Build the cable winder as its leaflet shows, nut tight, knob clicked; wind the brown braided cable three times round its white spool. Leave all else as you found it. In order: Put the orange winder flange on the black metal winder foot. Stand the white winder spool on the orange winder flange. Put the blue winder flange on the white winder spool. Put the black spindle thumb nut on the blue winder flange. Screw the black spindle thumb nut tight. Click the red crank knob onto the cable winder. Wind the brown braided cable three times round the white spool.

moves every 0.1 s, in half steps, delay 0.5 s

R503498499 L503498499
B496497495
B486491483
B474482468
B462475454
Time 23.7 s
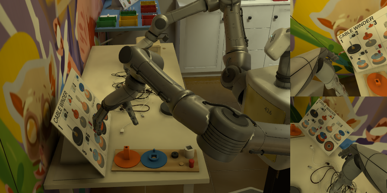C530 R489659585500600500404500471104t509490633i525612635m507613635r489613631e594587611 L471648458500600500596500529104t509510633i525388635m506387635r489387631e542610392

B454471445
B451470442
B454470444
B461474452
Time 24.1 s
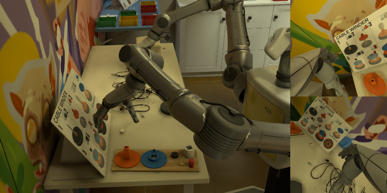C530 R497659595501600500403501476104t509490633i525612635m507613635r489613631e605587618 L474649470501600501597499524104t509510633i525388635m506387635r489387631e541610401

B471481463
B484490479
hold
hold
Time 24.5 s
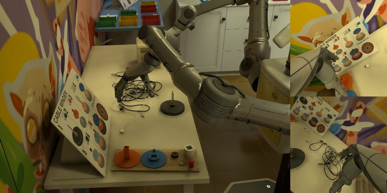C530 R534659634500600499400500492104t509490633i525612635m507613635r489613631e642587637 L490647515500600499600500508104t509510633i525388635m506387635r489387631e544610434

hold
hold
hold
hold
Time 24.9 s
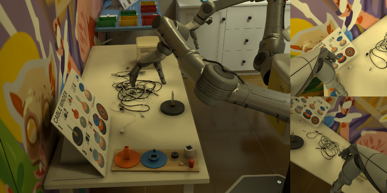C530 R550658648500600499400500500104t509490633i525612635m507613635r489613631e658587643 L498648531500600499600500501104t509510633i525388635m506387635r489387631e547610447

hold
hold
hold
hold
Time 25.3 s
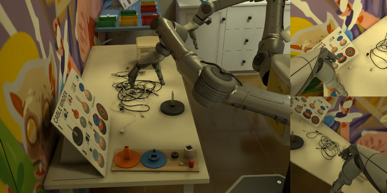C530 R550659648500600500400500499104t509490633i525612635m507613635r489613631e658587643 L498648531500600500600500501104t509510633i525388635m506387635r489387631e546610448

hold
Ri499500500m500493500r500498500
Ri496500500m499472494r499479500
Ri493500500m499446474r499445485
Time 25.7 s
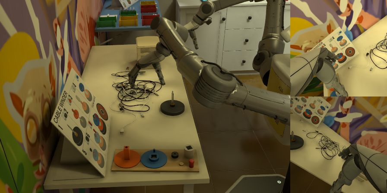C530 R549659647500600500400500499104t509490633i525612635m507613635r489613631e658587643 L497648531500600500600500501104t509510633i525388635m506387635r489387631e546610448

Ri493500499m500444451r500437458
Rm501465457r501455444
Rm501488475r502483456
Rm501497492
Rm500499494
Rm500500495r500500498
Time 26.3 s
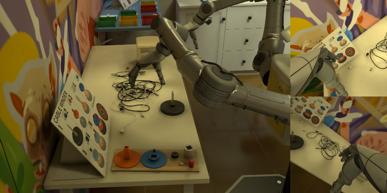C530 R549659647500600500400500499084t509490633i520612635m506570620r487573625e658587643 L498648531500600500600500501104t509510633i525388635m506387635r489387631e546610448

R499498497
R495500493498498503500
R487504487494496506500
R480508483493494508500
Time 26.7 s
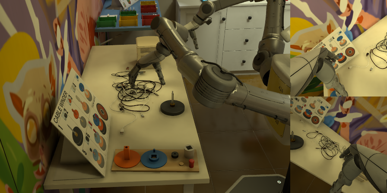C530 R549659647500600500400500499071t509490633i517608636m507547585r489543573e658587643 L498648531500600500600500501104t509510633i525388635m506387635r489387631e546610448

R471510478492490509500
R463512469489488515500
R455514462485488517500e471540538
R449514456484488519500
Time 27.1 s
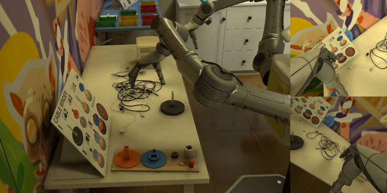C530 R548659646499600499400499498071t509490633i517608636m507547580r489543572e657589645 L498648531500600500600500501104t509510633i525388635m506387635r489387631e546610448

R442514449483486520500
R437512442480486523500
R432512434479486525500
R429510424479486525500
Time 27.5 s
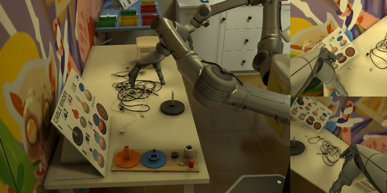C530 R541662641491599491401490492071t509490633i517608636m507547580r489543572e653596652 L498648531500600500600500501104t509510633i525388635m506387635r489387631e546610448

R425510414479488525500
R424508404477488524500
R425506395477488524500
R426506385476490521500
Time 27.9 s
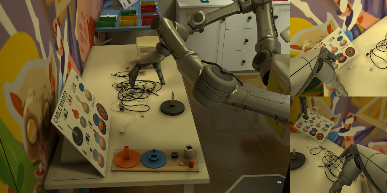C530 R527665629479595476405474484071t509490633i517608636m507547580r489543572e644609662 L498648531500600500600500501104t509510633i525388635m506387635r489387631e546610448

R429504375477492519500
R434502364479492516500
R441504352481492512500e375590473
R452506340485490510500
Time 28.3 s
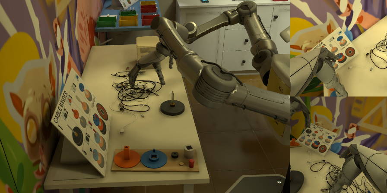C530 R510667611467585459412457481071t509490633i517608636m507547580r489543572e626626668 L498648531500600500600500501104t509510633i525388635m506387635r489387631e546610447

R466514332488490505500
R477510322491490504500e371580427
R493510315495488501500e378576415
R512512310501484498500e381562398
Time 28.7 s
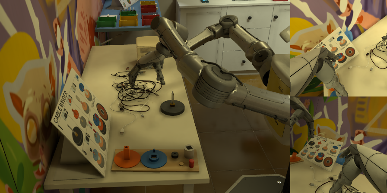C530 R495668584461573444419444483071t509490633i517608636m507547580r489543572e602643666 L497648531500600500600500501104t509510633i525388635m506387635r489387631e547610448

R532516303506482497500e388552386
R551516303509480496500e398540378
R568518306514478496500e407528369
R574514319519480499500e419518362
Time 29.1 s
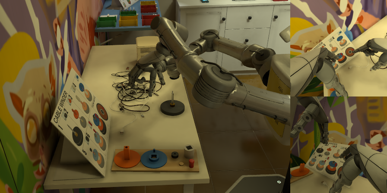C530 R488670547465567435422441481071t509490633i517608636m507547580r489543572e576659652 L497648531500600500600500501104t509510633i525388635m506387635r489387631e547610448

R553494350521498503500e430500362
R511476390522520501500e443482364
R455488430529536494500
R414514461534540481500
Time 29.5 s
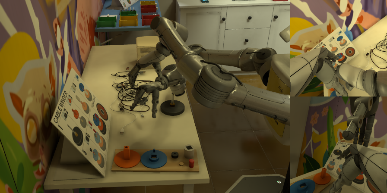C530 R496674506476571434424444467071t509490633i517608636m507547580r489543572e554667626 L497648531500600500600500501104t509510633i525388635m506387635r489387631e547610448

R401528486536540475500e475420404
R412522504532538473500e483420418
R430508512529536475500e493424424 Le499504502
R447496515527534478500e499432427
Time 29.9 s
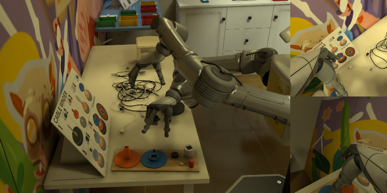C530 R502674478475581447422451461071t509490633i517608636m507547580r489543572e541662598 L498648531500600500600500501104t509510633i525388635m506387635r489387631e546609448

R459486515523530481500e503436435
R470482515519528483500e508442440
R478478515515524486500e510450448
R486478512512520488500e508464454
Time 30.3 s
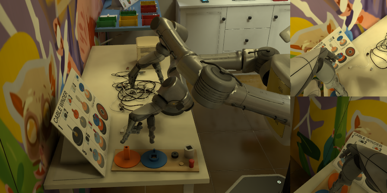C530 R483680476481595475406475476071t509490633i517608636m507547580r489543572e537646580 L497648531500600500600500501104t509510633i525388635m506387635r489387631e547609448

R492476509508516491500e508470463
R499482506507514492500e509476468
R499484506505510496500e507482476
R500490504504506498500e505492484
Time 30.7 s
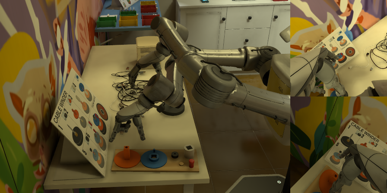C530 R476679479491599491401490491071t509490633i517608636m507547580r489543572e538636570 L498648531500600500600500501104t509510633i525388635m506387635r489387631e547609448

hold
R502496501
hold
hold
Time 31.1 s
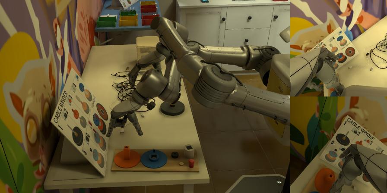C530 R474675481499600499400499505071t509490633i517608636m507547580r489543572e540628562 L498648531500600500600500501104t509510633i525388635m506387635r489387631e547609448

hold
hold
hold
R503496502
R505496503
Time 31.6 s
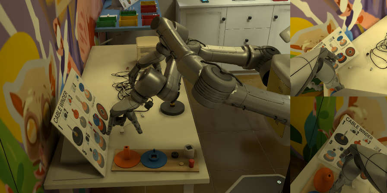C530 R474673482500600500400500506071t509490633i517608636m507547580r489543572e541627561 L498648531500600500600500501104t509510633i525388635m506387635r489387631e547609448

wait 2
R503502499t500502500i499502499 L504498498
R503514499t501506501i500499500 L510498483500498500500
R503526499t502509501i500496500 L513498478
R503520499t502510500i500495499 L509496484500498500500
R502508501t502510500i500496498
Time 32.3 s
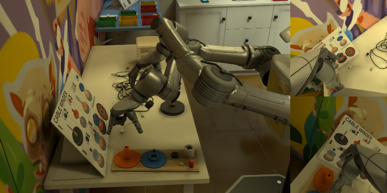C530 R474673482500600500400500506071t509490633i517608636m507547580r489543572e541627561 L498648531500600500600500501104t509510633i525388635m506387635r489387631e547609448

Rt502510500
Rt502510500i500496499
Rt502511500i500493500
Rt502511500i500490500
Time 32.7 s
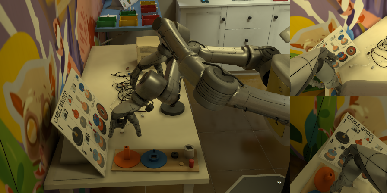C530 R474677481500600500400500506059t510499634i516601637m507547580r489543572e540629561 L499648527500600500600500502104t509510633i525388635m506387635r489387631e547609444

Rt501504500i500489500
Rt501502500i500495500 L503498502
Rt500501500i500495500
Ri500496500
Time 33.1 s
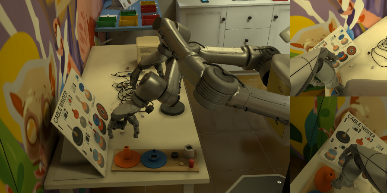C530 R474678482500600500400500506043t512511634i516595635m507547580r489543572e540629561 L499648527500600500600500502104t509510633i525388635m506387635r489387631e547609444

hold
Rt501502500
Rt500502500i500497500r500500499
Rt500499500i500499500r500501500 L493496505
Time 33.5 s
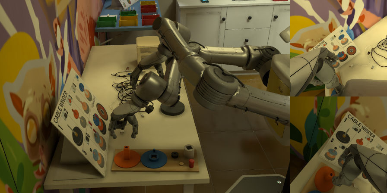C530 R474678482500600500400500506033t513517634i517586635m507547580r489543572e540629561 L499648527500600500600500502104t509510633i525388635m506387635r489387631e547609444

Rt500501500i500499500 L474490513
Ri499501500 L450484526
L428478536
Ri500501500r500499500 L422464538
L432444532
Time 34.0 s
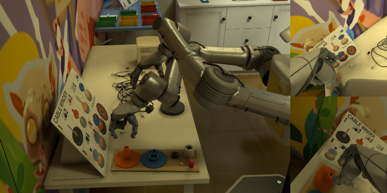C530 R474678482500600500400500506029t513519634i517581635m507547580r489543571e540629561 L499648527500600500600500502104t509510633i525388635m506387635r489387631e547609445

L456418520
L482394510
L498380503
L503376499
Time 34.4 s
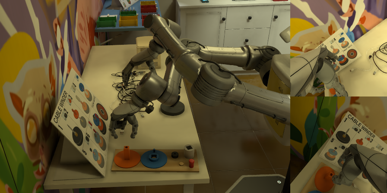C530 R474678482500600500400500506029t513519634i516582635m507547580r489544572e540629561 L487644533502600500600498502104t509510633i525388635m506387635r489387631e546609457

L505382496
R502498501 L507388492
L513404478
L523426458499496502500
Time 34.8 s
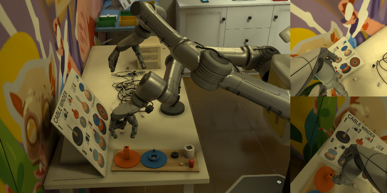C530 R474678482500600500400500506029t513519634i517582635m507547580r489543572e540629561 L478626537501600500600499502104t509510633i525388635m506387635r489387631e551600470

L531452432499494502500
L541474410499492502500
L548490394500492500500
L553496390501492498500
